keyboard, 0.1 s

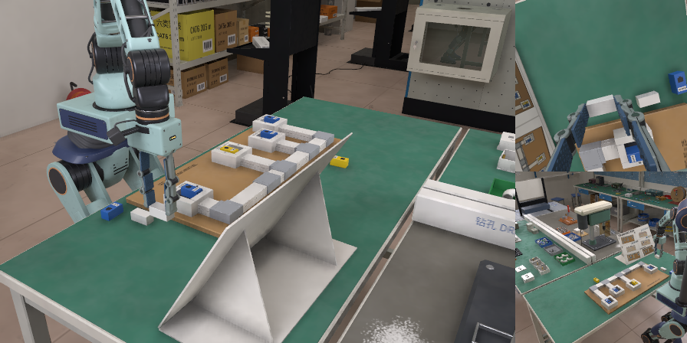R -196 501 862, 0 100 -1, -85 1 53, 48. Base. Camera 613, 1 45 89, 100 -2 0

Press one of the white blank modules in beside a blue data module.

> d6 w27 x11
